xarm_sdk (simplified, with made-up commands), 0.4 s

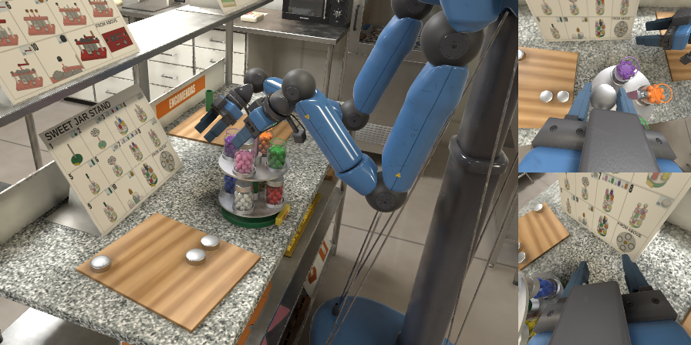R 639 -118 1004, 63 44 -64, 57 -82 0, 62. L 488 104 1105, 55 -32 -77, -50 -87 0, 47. Base. Camera 359 1175 1623, 7 -87 -50, -99 -11 4
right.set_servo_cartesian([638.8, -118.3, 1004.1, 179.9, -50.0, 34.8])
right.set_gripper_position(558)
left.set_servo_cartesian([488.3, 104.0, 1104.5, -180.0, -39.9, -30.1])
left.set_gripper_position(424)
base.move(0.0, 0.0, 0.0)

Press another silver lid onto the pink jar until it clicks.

right.set_servo_cartesian([638.9, -118.3, 1004.1, 179.9, -50.0, 34.8])
left.set_servo_cartesian([488.2, 104.3, 1084.9, -180.0, -39.8, -30.1])
left.set_gripper_position(336)
